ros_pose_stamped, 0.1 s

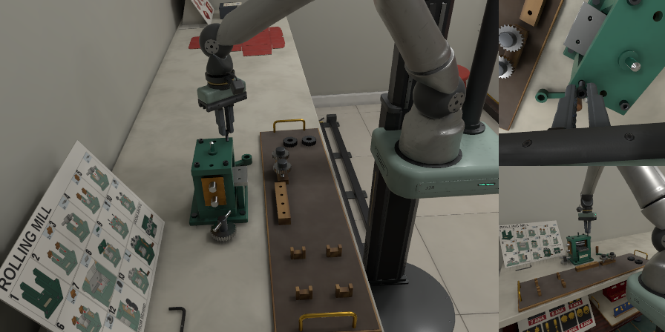R 39 -521 205, 0 0 -100, 55 -83 0, 12. Base. Camera 973 -439 718, -83 -3 -56, 1 100 -7
pose: {position: {x: 0.0392, y: -0.5208, z: 0.2046}, orientation: {x: 0.957, y: 0.290, z: 0.000, w: 0.001}}
gripper: {position: 0.0117}
base: {forward: 0.0000, left: 0.0000, turn_left: 0.000}

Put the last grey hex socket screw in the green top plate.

pose: {position: {x: 0.0392, y: -0.5208, z: 0.1976}, orientation: {x: 0.957, y: 0.290, z: 0.001, w: 0.001}}
gripper: {position: 0.0000}
base: {forward: 0.0001, left: 0.0000, turn_left: 0.000}
